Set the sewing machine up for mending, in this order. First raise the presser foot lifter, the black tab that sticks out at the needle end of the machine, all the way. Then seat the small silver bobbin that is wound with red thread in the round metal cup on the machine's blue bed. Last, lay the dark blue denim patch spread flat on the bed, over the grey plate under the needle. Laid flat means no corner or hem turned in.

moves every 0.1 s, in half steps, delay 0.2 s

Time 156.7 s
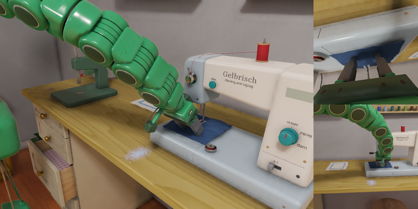C522 R523586420546578543432500574050e435495393

R461458468492500509506
R450452456490500512500
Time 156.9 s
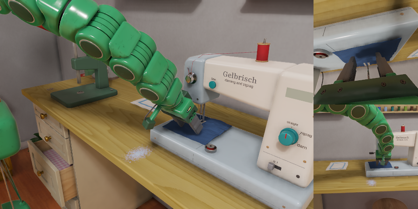C522 R521583418546579542433500574054e434492392

R447452449490498512500
R455464459491498511500
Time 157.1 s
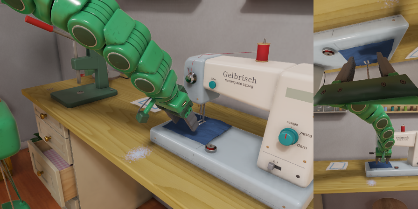C522 R516578415543582539433500574058e431486389

R471474472495500508500
R486484484497500505500
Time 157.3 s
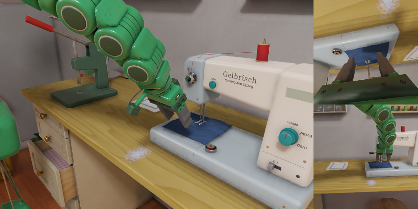C522 R510573409539585536432500574058e427479386

R497494493499500502503
hold
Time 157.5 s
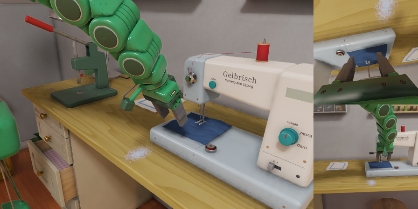C522 R508571407537586534432500574058e425476385

hold
hold
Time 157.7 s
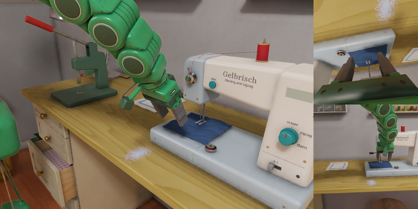C522 R508571406537587534432500574061e425475385

hold
hold
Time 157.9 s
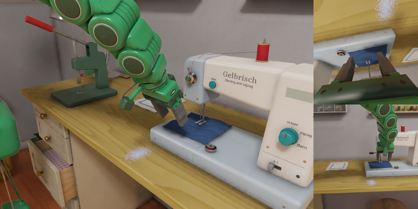C522 R508571406537587534432500574061e425475385

hold
hold
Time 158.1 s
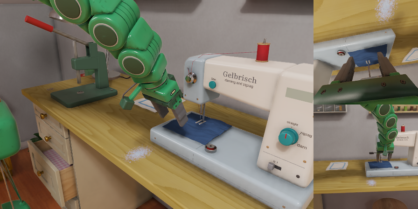C522 R508571406537587534432500574061e425475385

hold
hold
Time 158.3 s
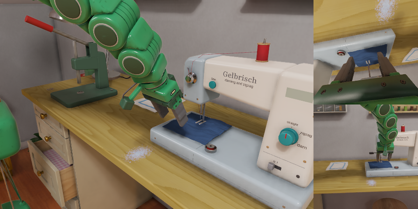C522 R508571406537587534432500574061e425475385

hold
hold
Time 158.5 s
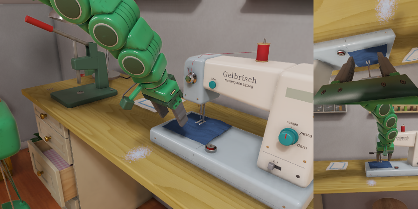C522 R508571406537587534432500574061e425475385

done
